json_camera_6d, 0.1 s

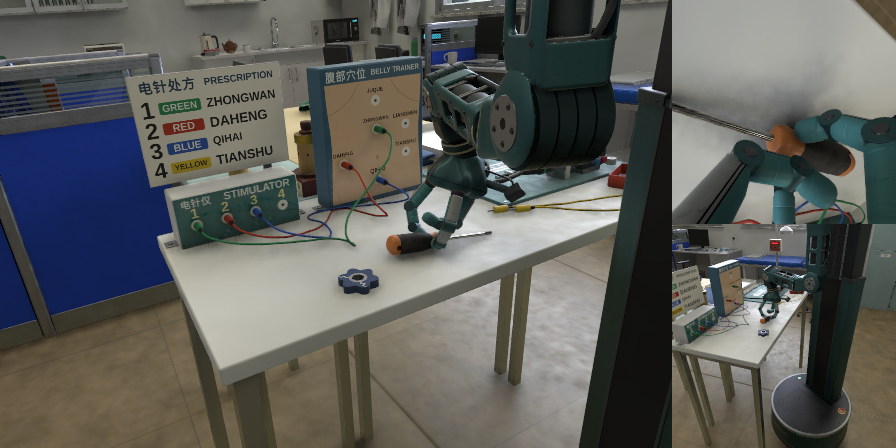R 159 33 774, -29 93 21, -86 -16 -48, 29, tips 0 30 105, 17 10 140, -18 10 141. Base. Camera 348, -7 -92 -39
{"arm": {"position": [0.159, 0.033, 0.774], "rotation": [0.416, 0.321, -0.851, -0.863, -0.156, -0.481], "gripper": 0.029, "thumb": [0.000, 0.030, 0.105], "index": [0.017, 0.010, 0.140], "middle": [-0.018, 0.010, 0.141]}, "base": [0.000, 0.000, 0.000]}

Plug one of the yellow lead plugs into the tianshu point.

{"arm": {"position": [0.157, 0.036, 0.771], "rotation": [0.493, 0.301, -0.816, -0.826, -0.130, -0.548], "gripper": 0.014, "thumb": [0.000, 0.030, 0.105], "index": [0.007, 0.004, 0.134], "middle": [-0.007, 0.004, 0.135]}, "base": [0.000, 0.000, 0.000]}
